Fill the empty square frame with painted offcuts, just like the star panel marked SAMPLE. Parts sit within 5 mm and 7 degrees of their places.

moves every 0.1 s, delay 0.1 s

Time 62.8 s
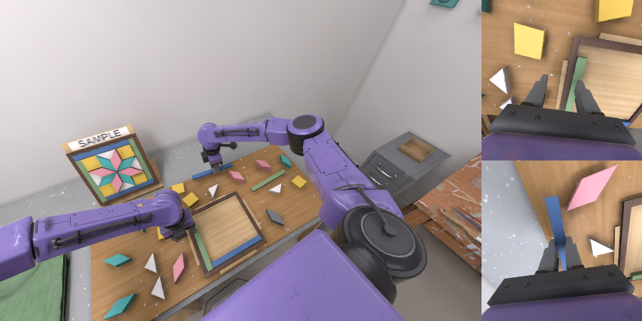C550 R471664369500600501542501409018e546580341 L445664303500600500590500544055e391568250

R504501438499496499500e516498500 L452503511500504500500
R504503438499496499500 L465503508
R504506439499496500500 L479503504500502501500
R503508442 L490502502
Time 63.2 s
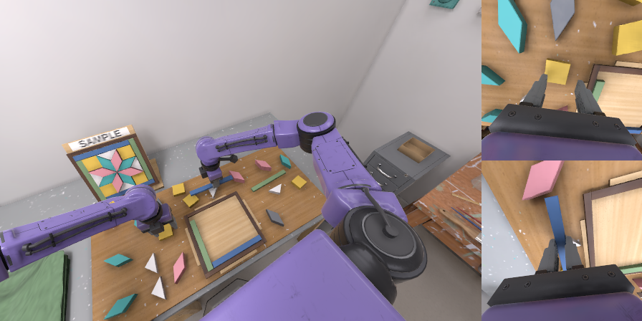C550 R472664351500600501545501411018e550579341 L431665306501600500591499541055e388570245

R503508451500497500500
R502507465e498504500
R501505479
R500503489
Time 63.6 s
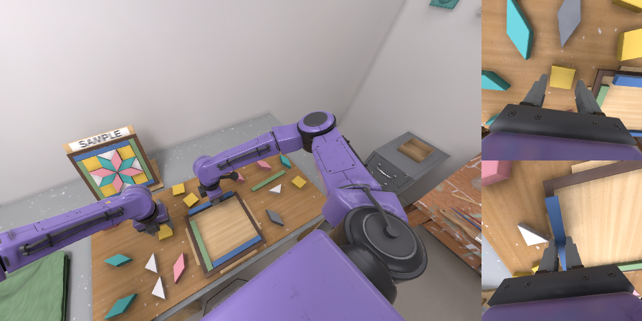C550 R473667334500600501548501412018e550579342 L428665306500600500592500540055e387570245

R500501496 L500499500
hold
hold
hold
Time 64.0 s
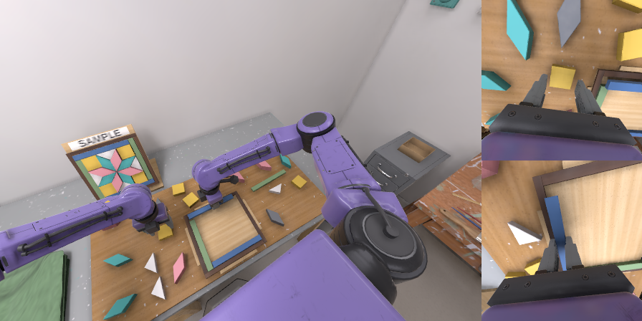C550 R473667331500600500548500413018e550579341 L428664306500600500592500540055e387570245

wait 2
R500501500 L500504500500500500508
R500503500499500500500 L500509500
R500506500 L500513499
R500509500 L500513500
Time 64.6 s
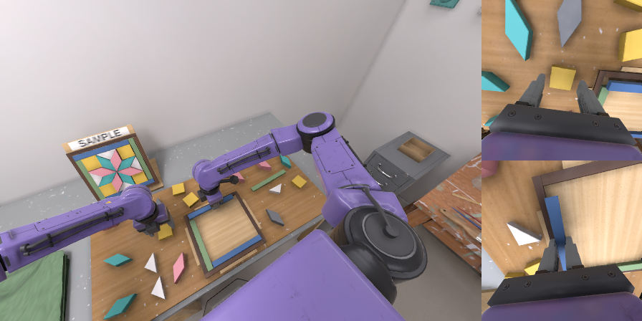C550 R473667331500600500548500413018e550579341 L428666306500600500592500540063e387570245

R498509499 L500512500
R497508499 L500510500
R497506499 L500507499
R498504499 L500505499
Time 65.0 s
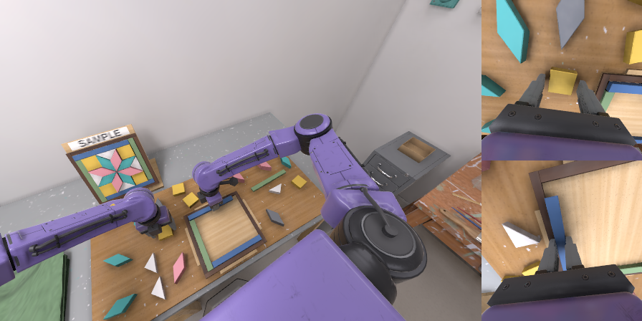C550 R472671331500600500548500412018e548581341 L428670306500600500592500540063e388573246

R499502500
L500501500
hold
R500500500500500500510 L500500500500500500460
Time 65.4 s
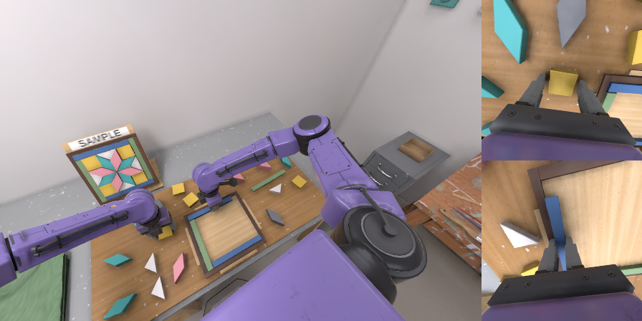C550 R472671331500600499549500413018e548581341 L428671306500600500592500540063e388573246

R500500500500500500509 L500500500500500500460
L500500500500500500460
L500500500500500500490
R500499500 L502498501500499500490
R503493501 L508493502500499500490
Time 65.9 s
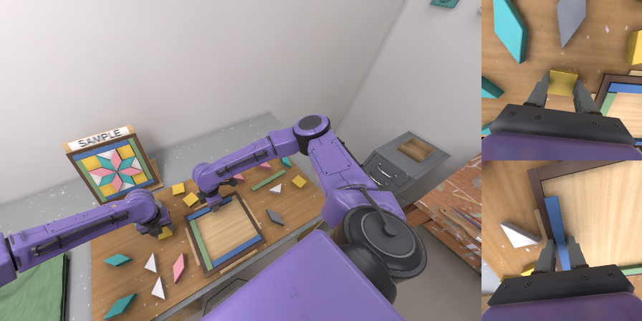C550 R472671331500600500549500413027e548581341 L428671306500600500592500540048e388573246

R508486504 L518487505500498500500
R522478513500499500500e528489500 L533481508500498500500e512492516
R538476522500498500506e545487497 L546480512500497500500e521492522
R551480529e554490493 L555485513499496500500e528495528
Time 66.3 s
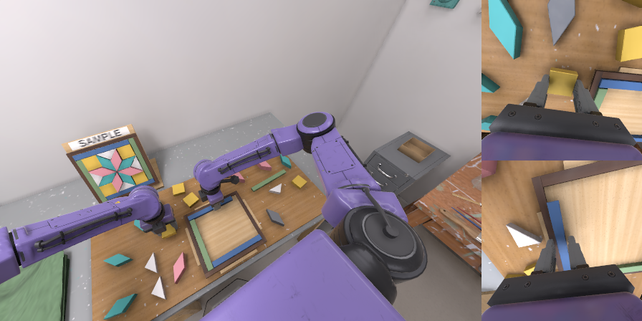C550 R475667333500600500549500413027e552579341 L434668308500600500591500542048e391571249

R558489532500498500500e559492488 L558493514500496500500e534499530
R560495533e557496484 L556499514500496500500e535502528
R560499534500498499500e554498481 L550503513500496499500e535506525
R559500533500498499500 L538503510e527506519
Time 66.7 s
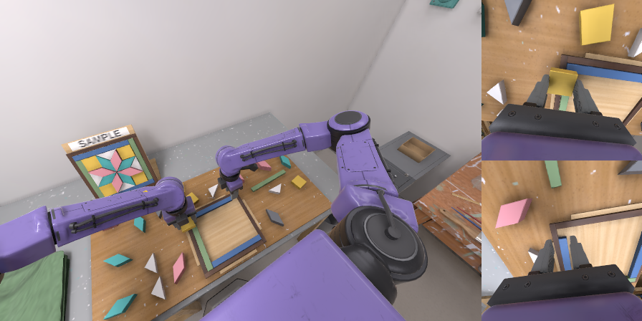C550 R492662343499600500551500414033e570576338 L452664312499600500589501546048e400571259

R560500533500498499500 L526503506501498499500e518505512
R560501533500498500500 L514501503501499500500e509502507
R560501534500498500500
R557504532
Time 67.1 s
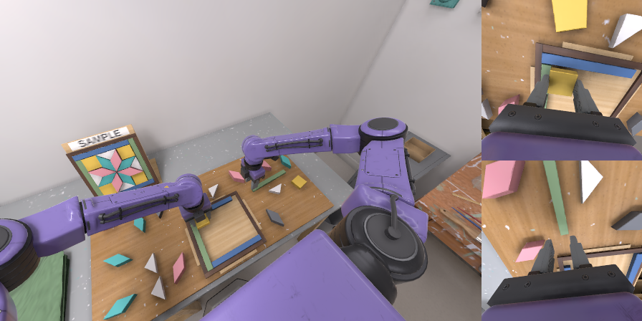C550 R513662355500600499553500415033e587576331 L463665315500600500587500548048e408572264

R552505529500498499500
R540506522
R527504515
R514503508
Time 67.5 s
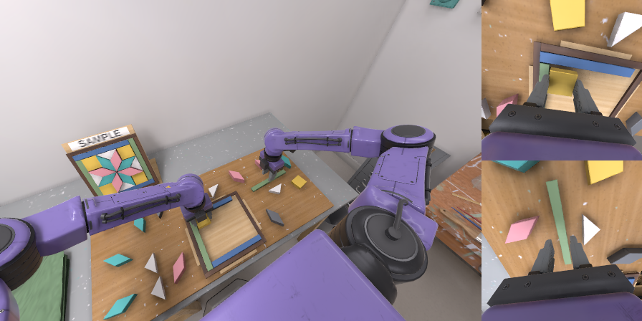C550 R531664365500600499555499416033e596576324 L463665315500600500587500549048e408572264

R506501504501500500500
R502500501
hold
hold
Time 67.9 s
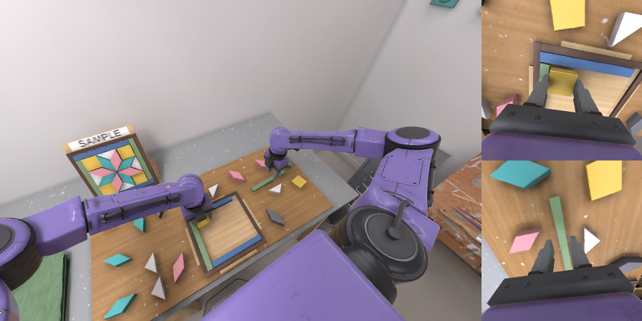C550 R535665367500600500555500416033e597576323 L463665315500600500587500549048e408572264

hold
R499505499 L499501500
R499511499 L499503500
R500515499 L499507500
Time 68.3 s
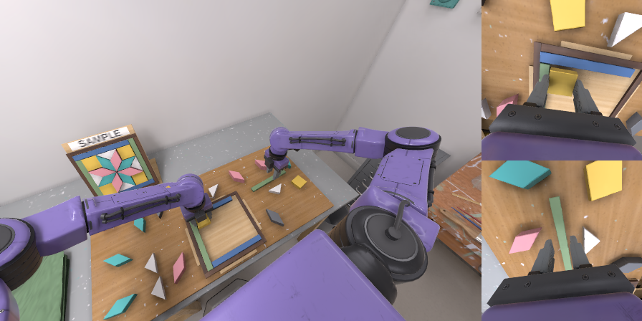C550 R534666367500600500555500416033e597576323 L463666315500600500587500549048e408572264

R500516500 L499509500
R500514500 L498510500
R500512500 L497508501
R500509500 L497506501
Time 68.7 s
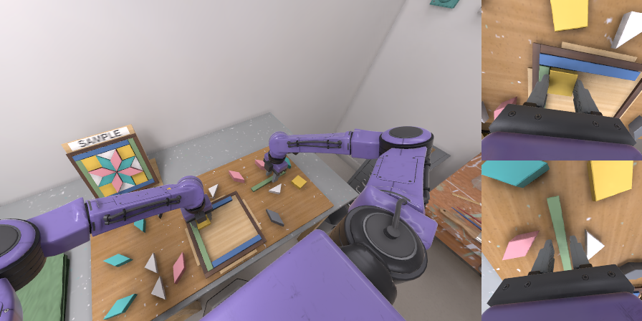C550 R534671367500600500555500417033e596576324 L462668315500600500587500549048e409574264

R500506500 L497504500
L498502500500499500500
hold
hold
